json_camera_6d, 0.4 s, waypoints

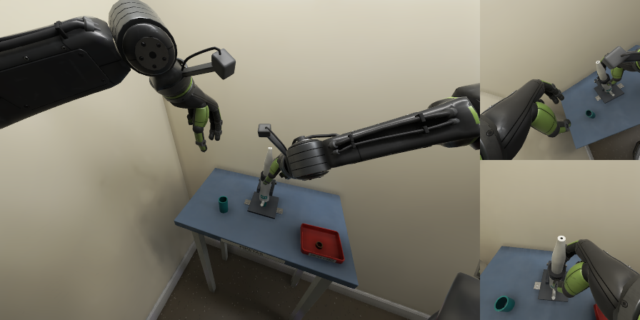R 90 49 510, -42 56 71, 55 -47 69, 36, tips 8 22 123, 26 72 126, 7 74 126, -10 43 56, -22 42 51. L -77 -48 395, 1 82 57, -29 54 -79, 44, tips 15 -19 124, 23 -78 126, 6 -77 125, -10 -40 65, -21 -39 59. Base. Camera 486, 0 -82 -57
{"right": {"position": [0.090, 0.049, 0.510], "rotation": [-0.724, -0.681, 0.110, 0.548, -0.471, 0.691], "gripper": 0.036, "thumb": [0.008, 0.022, 0.123], "index": [0.026, 0.072, 0.126], "middle": [0.007, 0.074, 0.126], "ring": [-0.010, 0.043, 0.056], "little": [-0.022, 0.042, 0.051]}, "left": {"position": [-0.077, -0.048, 0.395], "rotation": [0.956, 0.161, -0.246, -0.294, 0.542, -0.787], "gripper": 0.044, "thumb": [0.015, -0.019, 0.124], "index": [0.023, -0.078, 0.126], "middle": [0.006, -0.077, 0.125], "ring": [-0.010, -0.040, 0.065], "little": [-0.021, -0.039, 0.059]}, "base": [0.000, 0.000, 0.000]}

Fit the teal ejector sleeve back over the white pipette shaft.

{"right": {"position": [0.098, 0.051, 0.505], "rotation": [-0.724, -0.681, 0.110, 0.549, -0.472, 0.689], "gripper": 0.072, "thumb": [0.014, 0.003, 0.124], "index": [0.024, 0.090, 0.125], "middle": [0.007, 0.090, 0.125], "ring": [-0.010, 0.041, 0.063], "little": [-0.021, 0.040, 0.057]}, "left": {"position": [-0.076, -0.041, 0.401], "rotation": [0.964, 0.145, -0.223, -0.266, 0.545, -0.795], "gripper": 0.048, "thumb": [0.015, -0.016, 0.124], "index": [0.023, -0.078, 0.125], "middle": [0.006, -0.079, 0.126], "ring": [-0.010, -0.040, 0.067], "little": [-0.021, -0.039, 0.059]}, "base": [0.000, 0.000, 0.000]}
